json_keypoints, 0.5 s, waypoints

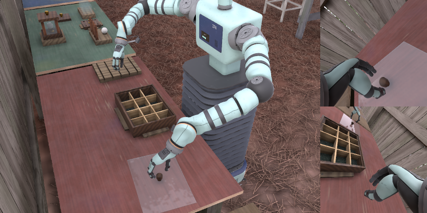R 484 -226 143, 1 1 -100, 79 62 1, 21, tips 13 22 104, 18 56 105, 4 56 105. L 584 423 57, 0 0 -100, -100 0 0, 44, tips 12 -11 105, 18 -68 105, 4 -67 105. Base. Camera 912 1065 922, -36 -70 -61, -89 46 0
{"right": {"points": [482.2, -226.6, 262.5, 467.4, -238.3, 142.2, 499.9, -212.9, 142.8], "thumb": [12.6, 22.1, 104.5], "index": [17.6, 56.1, 105.1], "middle": [3.6, 55.8, 104.7]}, "left": {"points": [583.6, 422.7, 176.9, 552.1, 422.9, 56.9, 615.6, 423.2, 57.0], "thumb": [12.4, -11.3, 104.6], "index": [17.8, -67.5, 105.3], "middle": [3.5, -67.3, 105.3]}, "base": [0.0, 0.0, 0.000]}

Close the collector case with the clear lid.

{"right": {"points": [489.0, -291.5, 270.9, 470.4, -300.5, 150.9, 507.3, -282.7, 150.9], "thumb": [12.7, 21.7, 103.9], "index": [17.0, 55.6, 105.2], "middle": [3.7, 55.9, 104.7]}, "left": {"thumb": [12.2, -11.3, 104.8], "index": [17.7, -67.1, 105.5], "middle": [3.5, -67.6, 104.9]}}
